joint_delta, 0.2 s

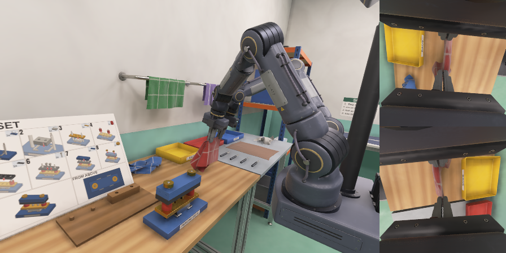R joints -5 36 24 99 -44 49 -40, 496 -51 166, 22 11 -97, 97 1 22, 2. L joints -15 35 12 99 -35 46 -42, 495 42 166, 22 -10 -97, -98 -2 -22, 2. Torso joints 513. Base. Camera 45 832 406, 58 -79 -20, -79 -60 9

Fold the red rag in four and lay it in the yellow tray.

R509497497530501484505499 L493507497521499488518498 B500500500
